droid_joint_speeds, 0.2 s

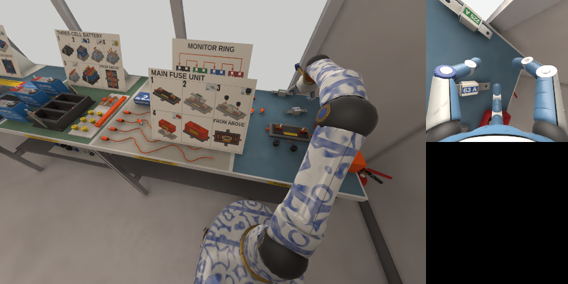R joints 16 39 12 64 -27 40 93, 766 -154 102, 60 -26 -75, -4 -96 29, 62, tips 0 -39 147, 34 19 146, -34 20 147. Torso joints 374. Base. Camera 13 166 541, 60 13 -79, 21 -98 0

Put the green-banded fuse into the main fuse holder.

[0.01, 0.51, 0.40, -0.69, 0.07, -0.21, -0.85, 0.56, 0.000, 0.000, 0.000, 0.000, 0.000, 0.000, 0.000, 0.000, 0.000, 0.000, 0.000, 0.000, 0.00]
